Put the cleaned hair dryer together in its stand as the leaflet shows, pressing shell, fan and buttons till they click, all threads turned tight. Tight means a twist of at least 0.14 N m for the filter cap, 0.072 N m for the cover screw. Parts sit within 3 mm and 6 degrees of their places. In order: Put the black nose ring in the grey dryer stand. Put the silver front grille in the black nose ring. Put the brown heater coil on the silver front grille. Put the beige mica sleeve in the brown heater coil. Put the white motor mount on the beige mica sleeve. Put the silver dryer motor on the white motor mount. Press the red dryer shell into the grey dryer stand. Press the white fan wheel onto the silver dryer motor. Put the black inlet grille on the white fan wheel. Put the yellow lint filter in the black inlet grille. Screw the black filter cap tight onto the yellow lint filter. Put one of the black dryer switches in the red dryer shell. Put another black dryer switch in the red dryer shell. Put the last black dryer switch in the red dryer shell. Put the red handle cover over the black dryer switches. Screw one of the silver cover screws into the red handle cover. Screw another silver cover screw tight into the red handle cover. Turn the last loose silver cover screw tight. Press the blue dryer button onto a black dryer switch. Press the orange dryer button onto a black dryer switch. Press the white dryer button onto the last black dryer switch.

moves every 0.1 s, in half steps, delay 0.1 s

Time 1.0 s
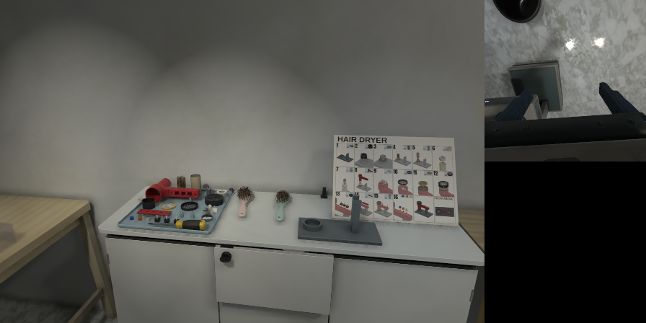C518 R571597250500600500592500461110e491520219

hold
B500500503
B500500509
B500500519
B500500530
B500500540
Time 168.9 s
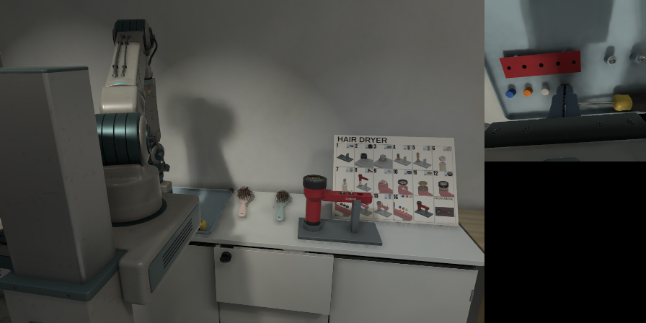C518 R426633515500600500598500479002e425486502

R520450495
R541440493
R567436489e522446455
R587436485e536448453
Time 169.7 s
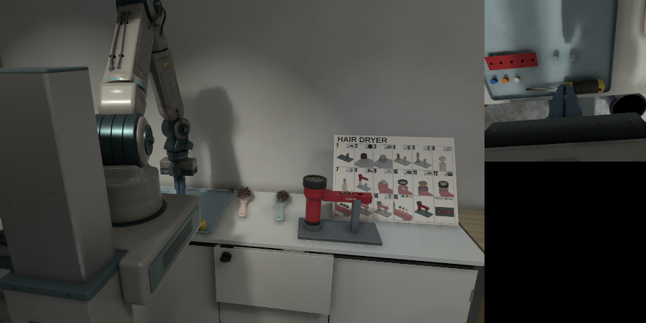C518 R454610511499600500598501479002e438468486

R609456482
R611458482
R610462480500498498500
R610464480
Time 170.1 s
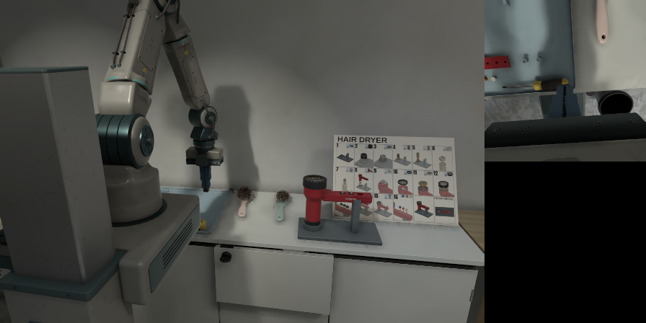C518 R476601507500600500598500480002e448464478

R613466482
R613468482
R615468481
R613470482
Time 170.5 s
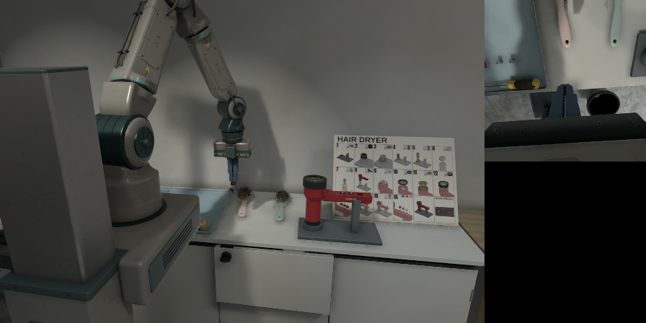C518 R498595503500600500598500480002e458463474

R612472480
R614474479e546516494
R617476481e548520498
R615478481e552522499
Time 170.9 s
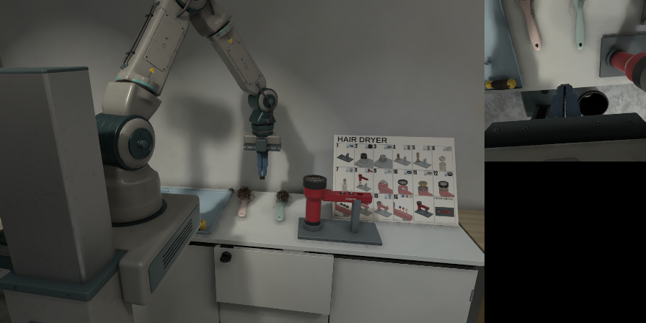C518 R522589499500600500598500480002e468466472

R615480481e556526497
R616480479e558530497
R616484479
R617488481
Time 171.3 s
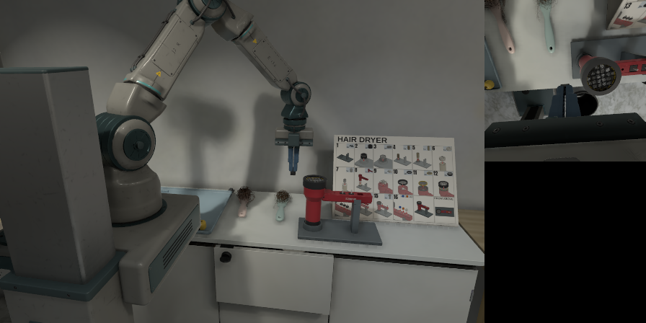C518 R545585495500600500598500480002e480472472

R617494481
R619498481
R618506479
R614514479
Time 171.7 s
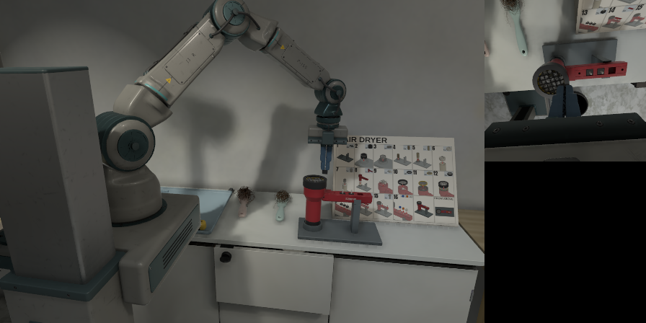C518 R569585491499600499598500480002e494483470

R605528483
R591542484
R565552490
R539552493
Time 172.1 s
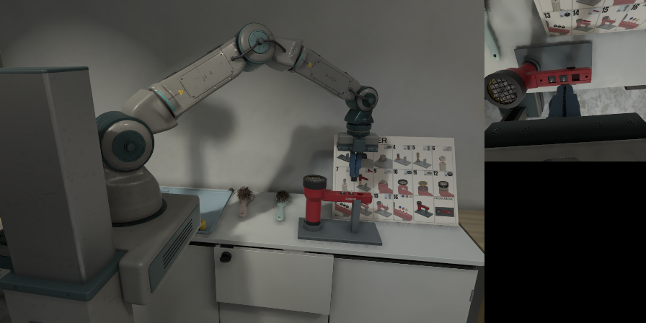C518 R587592488499600499598501480002e508499468

R518542498
R506532499
R500518502
R498508500
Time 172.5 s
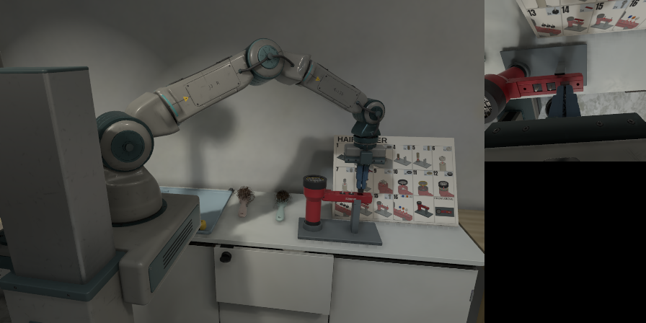C518 R590599487500600500598500480002e511505468

hold
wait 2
R500500502
R500502502
R500506502
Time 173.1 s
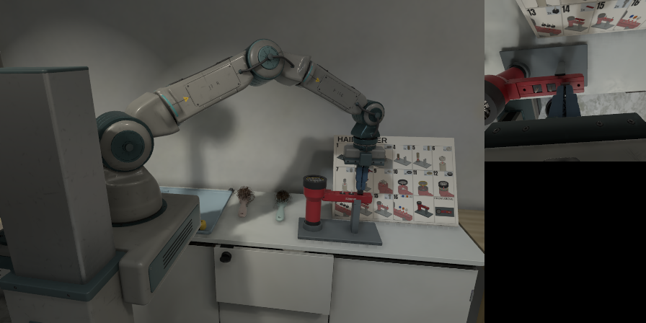C518 R589599487500600500598500480002e511505468

R500510500
R500512500
R500500500
hold
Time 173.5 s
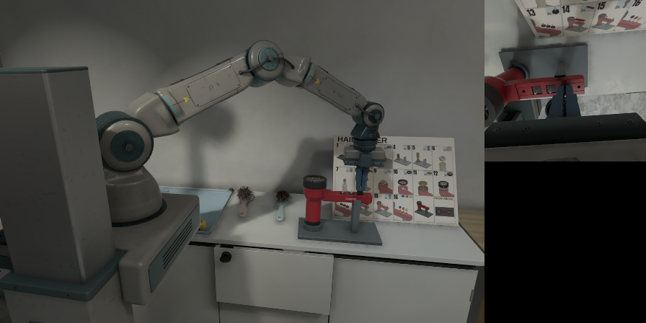C518 R589600488500600500598500480002e511505468

hold
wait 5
R500502498
hold
R499502496
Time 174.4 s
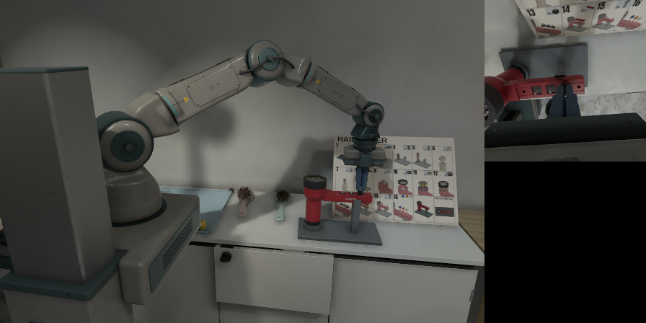C518 R589600487500600500598500480002e511505468

hold
hold
R500504500
R500508500
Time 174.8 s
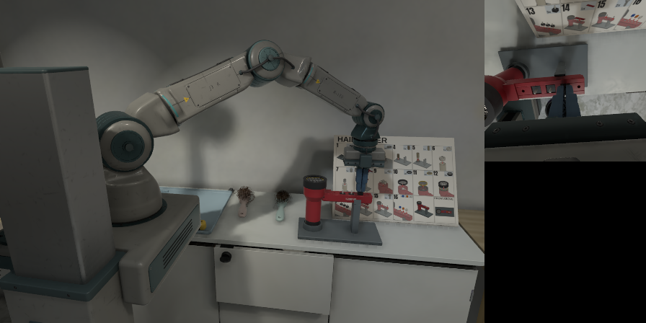C518 R589601487500600500598500480002e511505468

R500512502
R500512502
R500512500
hold
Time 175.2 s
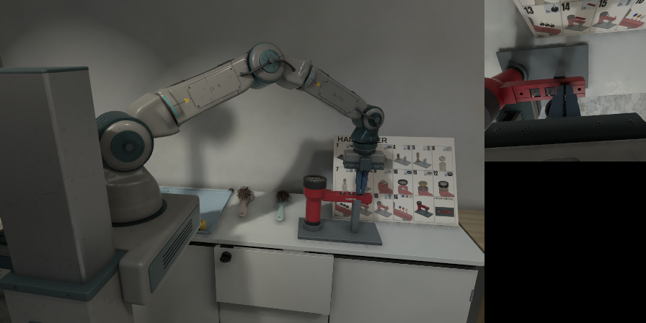C518 R590603487500600500598500480002e512507468

hold
R500502500500500500510
hold
hold
hold
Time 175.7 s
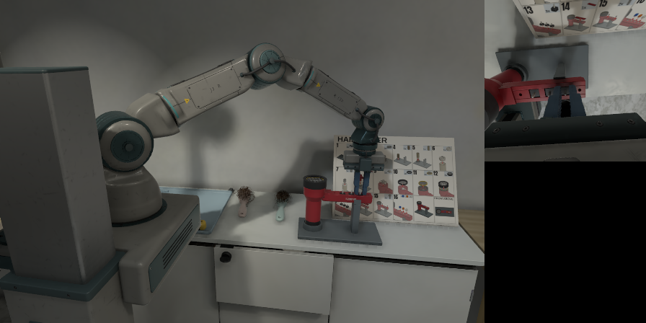C518 R590604487500600500598500480012e512507468

R500498500
R498486500
R498468500
R490446501500508500500
R476432505500516500500
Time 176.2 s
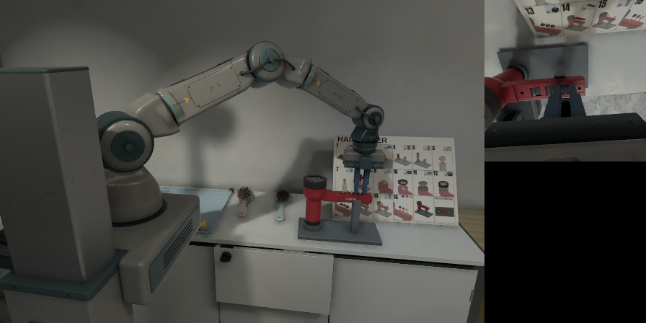C518 R589600487500600500598500480012e510503468

R445434513500524500500
R416444521500528500500
R394464526500532500500
R387480529500532502500
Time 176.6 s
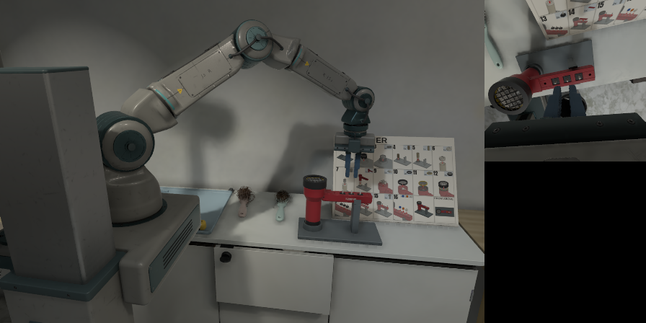C518 R577587490501600500593500463012e498487471

R384496527498532502500
R386504527498532502500e423452528
R387512529500532500500
R387516529500532500532
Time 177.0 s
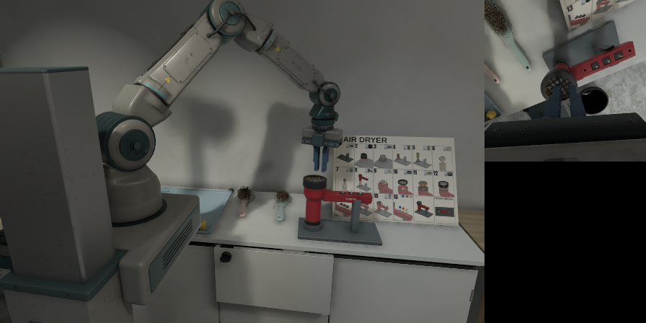C518 R554587496500600500582500443012e482476476

R386520527500530502500
R386522527500530502500
R388526526500532502500
R388528526498532500500
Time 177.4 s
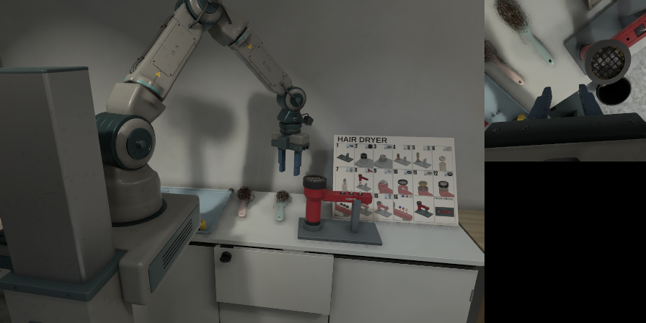C518 R531591501500600500568500426044e469471479

R388530526498532500500
R388530526500530502500
R390532526500530502500e439498524
R390532526500530502500
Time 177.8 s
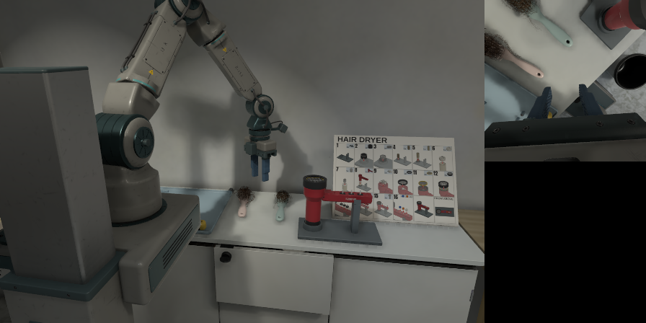C518 R509597507500600500550500413044e457469483

R391534528500532500500
R390534526500532500500
R392536524500532500500
R390538526500530500500
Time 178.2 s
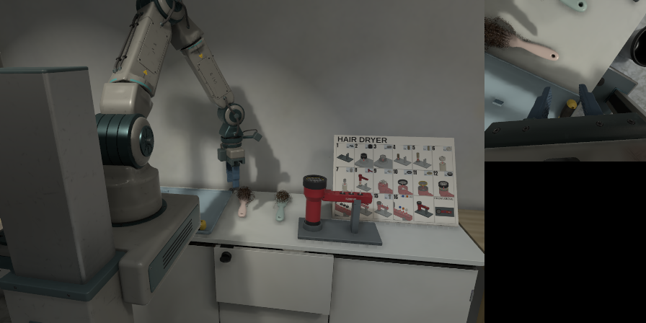C518 R487604512500600500529500404044e444471488

R390538526500530502500
R390538526500532502500
R394538526500532500500
R392538526500530500500
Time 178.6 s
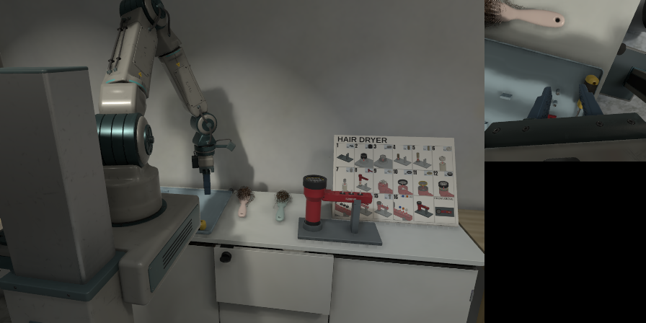C518 R465612517500600500507500400044e431475493

R392540526500530500500
R392540526500530502500e419534516
R392540526500526502500
R394540526500520500500
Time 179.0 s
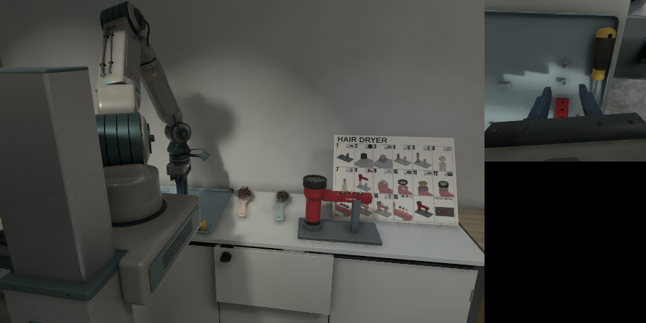C518 R443620522500600500486500401044e415482496

R404536522
R416532519
R436524516
R455518512
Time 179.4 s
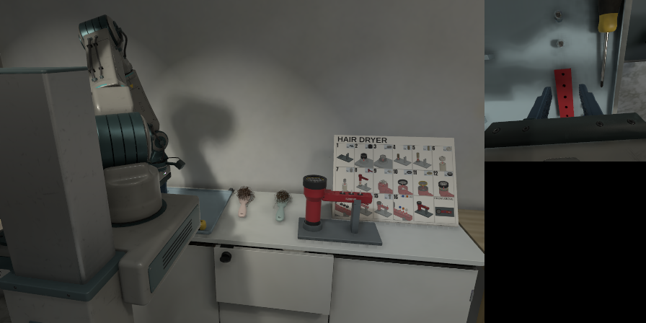C518 R424627527500600499480499402044e401488497

R476508505
R492502501
hold
hold
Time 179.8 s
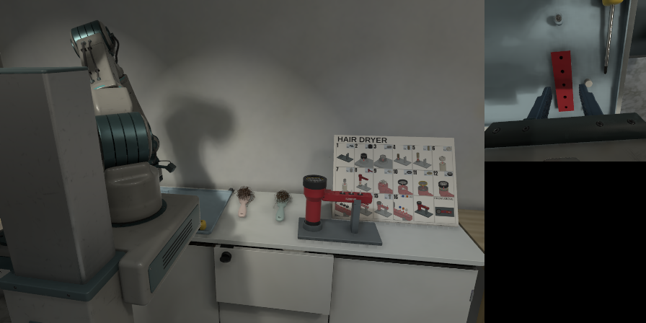C518 R420629528500600500480500402044e399490497

hold
R502514502502502502500
R503528506
R503530506
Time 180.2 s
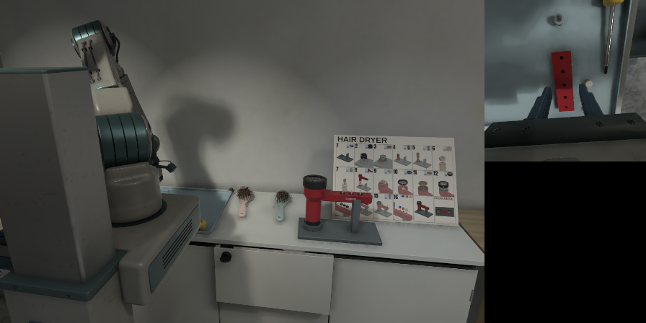C518 R420630528500600500479500402044e401491499

R500522502
R500514498
hold
hold
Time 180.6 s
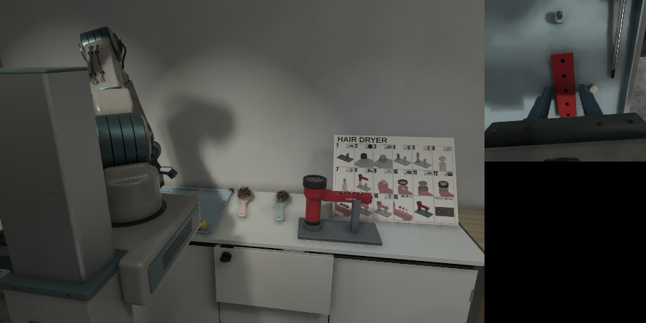C518 R420635529500600501479500402044e403494501

hold
R500500500500500500482
hold
hold
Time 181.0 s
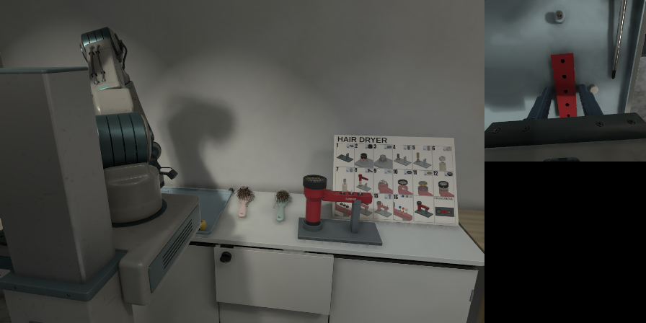C518 R420635529500600501479500402031e403494501

hold
hold
R500500500500500500493
R500500500500500500504
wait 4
R500486500
R504468498
R519450493
R541442489
